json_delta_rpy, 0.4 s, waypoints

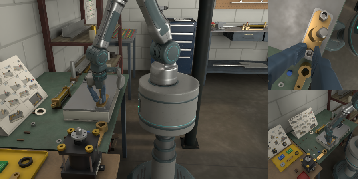R 337 212 931, 1 -22 -98, -99 -12 1, 18. Base. Camera 69 1198 1441, 10 -91 -41, -99 -11 0

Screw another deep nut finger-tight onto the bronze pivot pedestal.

{"arm": {"position": {"x": -2.2, "y": -0.5, "z": 1.7}, "rotation": {"roll": -0.1, "pitch": -0.1, "yaw": 0.1}, "grip": 0.33}}
